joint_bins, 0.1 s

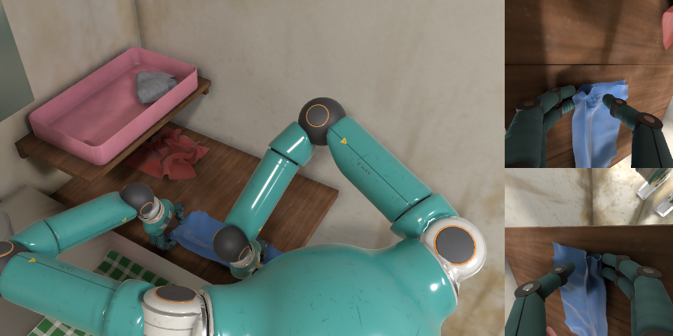R joints 130 11 -108 112 -89 76 171, 328 19 847, 31 -33 -89, -62 64 -45, 39, tips 0 -29 146, 12 27 146, -12 27 146. L joints 76 75 -68 117 -106 53 16, 496 185 847, 31 -31 -90, 61 -66 44, 39, tips 0 29 146, 12 -28 146, -12 -27 146. Torso joints 442. Base. Camera -356 243 1848, 70 -22 -68, -28 -96 2

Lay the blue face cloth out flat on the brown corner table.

128 139 135 133 132 124 122 82 128 128 128 128 128 128 128 128 128 137 127 129 127 139 145 126 83 128 128 128 128 128 128 128 128 128 128 128 128 128
